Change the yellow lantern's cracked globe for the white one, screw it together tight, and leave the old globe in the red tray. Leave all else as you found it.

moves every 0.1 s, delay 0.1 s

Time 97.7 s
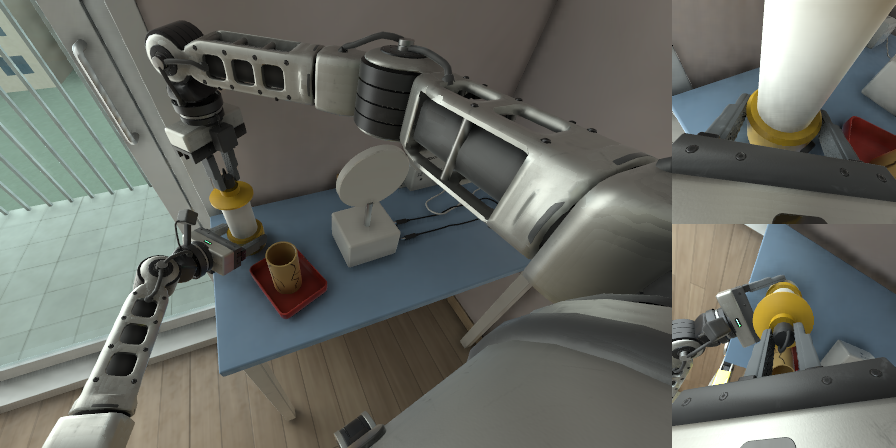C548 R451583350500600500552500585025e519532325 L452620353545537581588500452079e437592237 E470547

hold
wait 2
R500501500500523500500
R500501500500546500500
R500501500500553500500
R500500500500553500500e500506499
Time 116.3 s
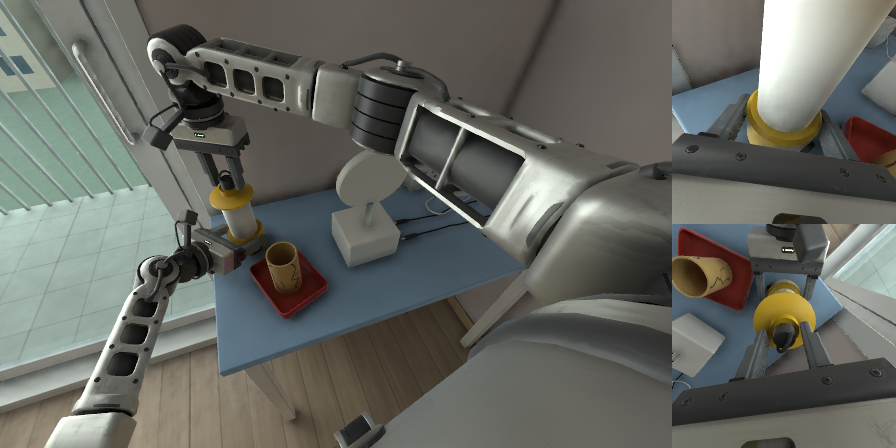C548 R451584350500600500402500521040e518536325 L452620353545537581588500452079e438592237 E470547

R500500500500446500500
R500499500500446500500
R500500500500447500500
R499500500500447500500
R500500500500447500500
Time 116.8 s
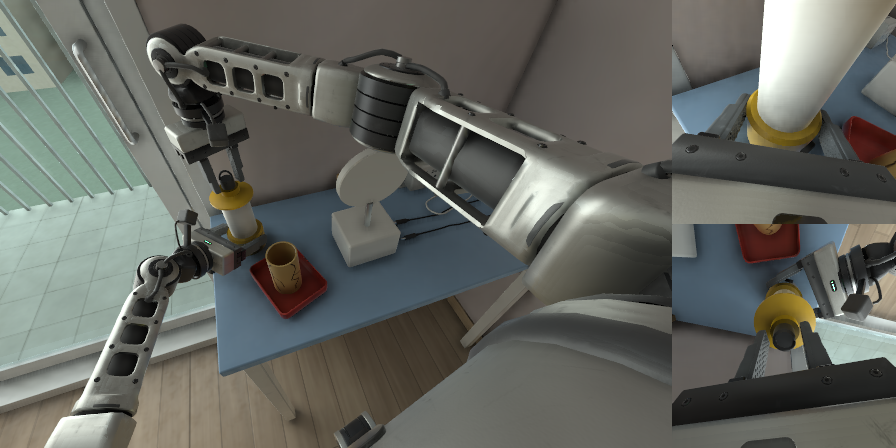C548 R451584350500600500431500428040e518535325 L452620353545537581588500452079e438592237 E470547

R500500500500447500500
R500500500500446500500
R500500500500446500500
R500500500500447500500
R500500500500447500500
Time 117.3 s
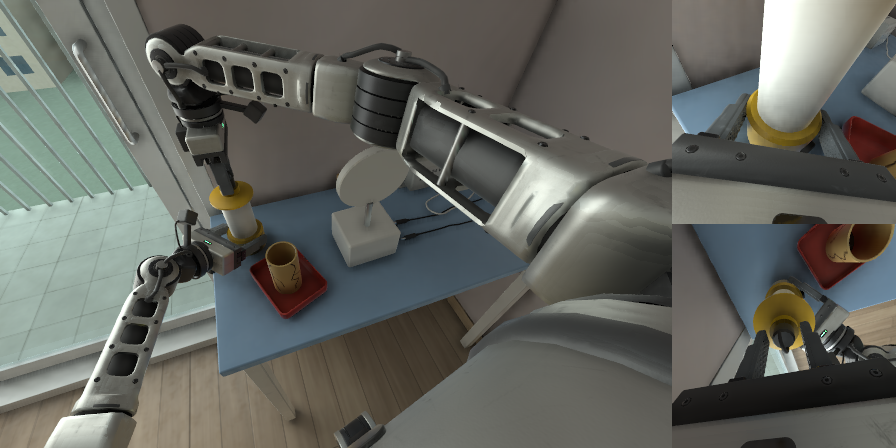C548 R451584350500600500535500406040e518534325 L452620353545537581588500452079e438592237 E470547

R500500500500446500500
R500500500500446500500
R500500500500451500500
R500500500499470500500
R501500500499489500500
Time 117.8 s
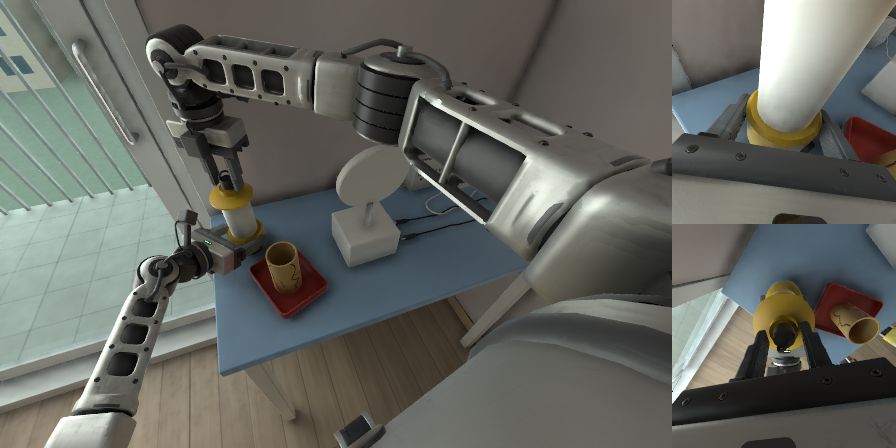C548 R451584350500600500597500474040e519533325 L452620353545537581588500452079e438592237 E470547

R500500500500498500500
R500500500500500500461
hold
hold
hold
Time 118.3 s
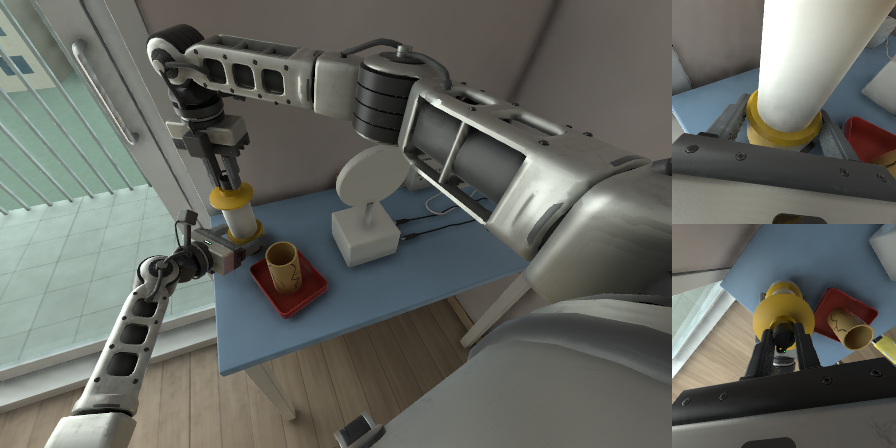C548 R451584350500600500598500479025e519533325 L452620353545537581588500452079e438592237 E470547

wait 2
R500500500500523500500
R500500500500546500500
R500500500500552500500
R500500500500552500500
R500500500500553500500
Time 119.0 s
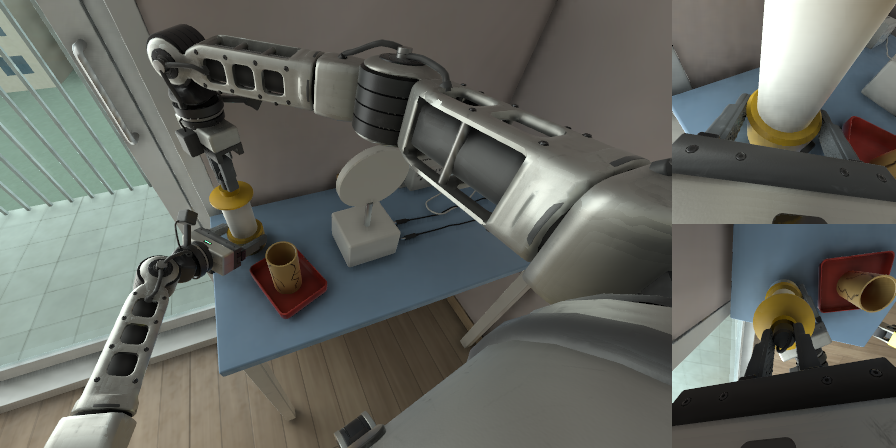C548 R451584350500600500573500431025e519533325 L452620353545537581588500452079e438592237 E470547

R500500500500553500500e501506499
R500500500500553500500
R500500500500553500500
R500500500500553500500
R500500500500553500500
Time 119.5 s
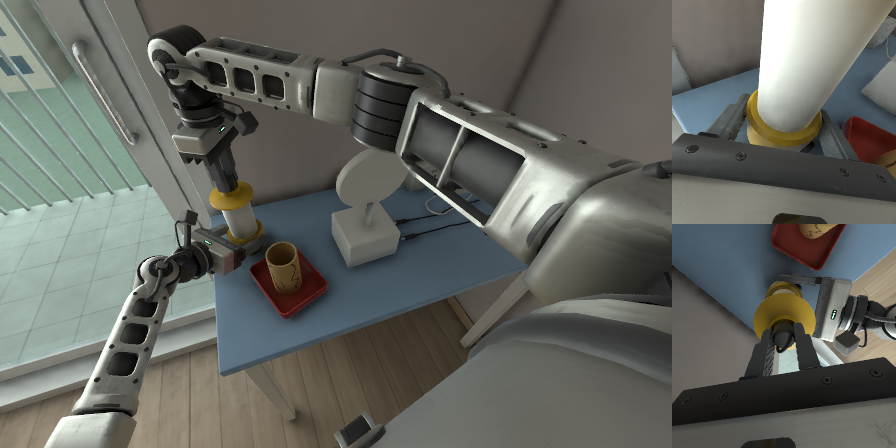C548 R451584350500600500480500402025e519535325 L452621353545537581588500452079e438592237 E470547

R500500500500553500500
R500500500500554500500
R500500500500554500500
R500500500500553500500
R500500500500554500500
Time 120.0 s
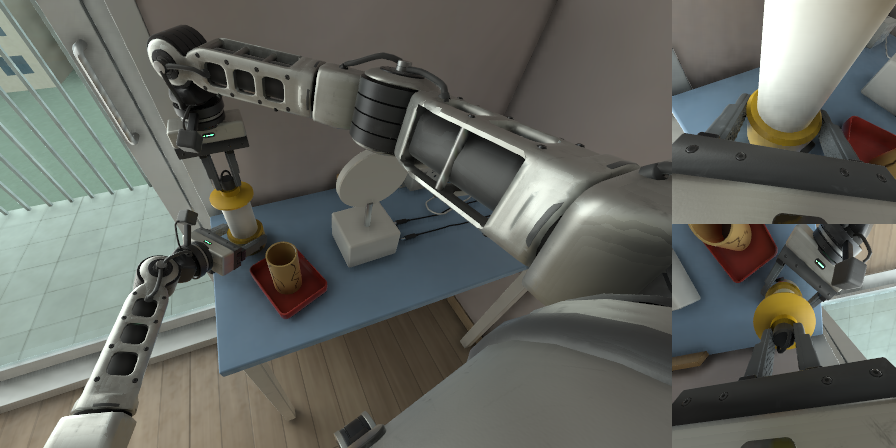C548 R451584350500600500403500474025e519536325 L453621353546537581587500451079e438592237 E470547

R500500500500555500500
R500500499500555500500
R500500499500551500500
R500500500500531500500
R500500501500512500500
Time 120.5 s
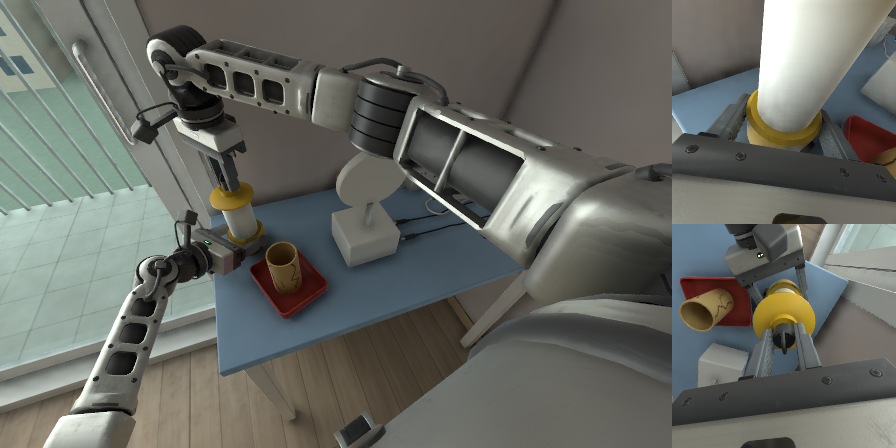C548 R451584350500600500422500563026e518538325 L453621353546537581587500450079e437592237 E470547

hold
R500500500
R500500500500505500500
R500500500500523500500
R500500500500539500500
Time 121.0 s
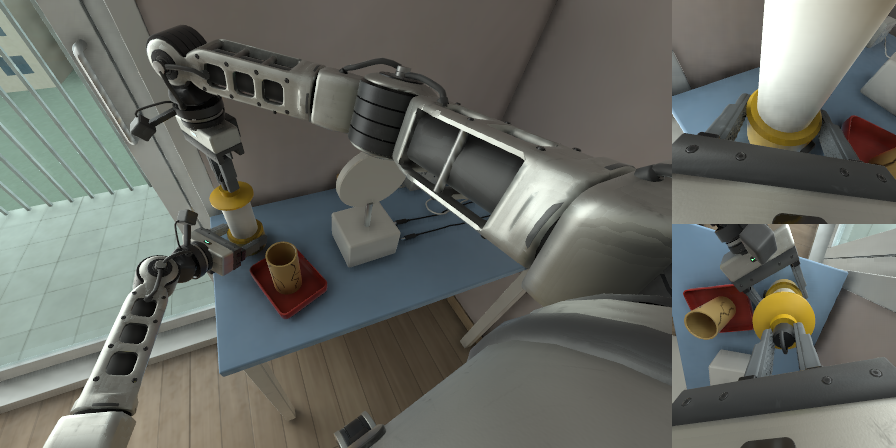C548 R451584350500600500430500571025e518538324 L453621353546537581587500451079e438592237 E470547

R500500500500529500500
R499500500500512500500
hold
R500500500
hold
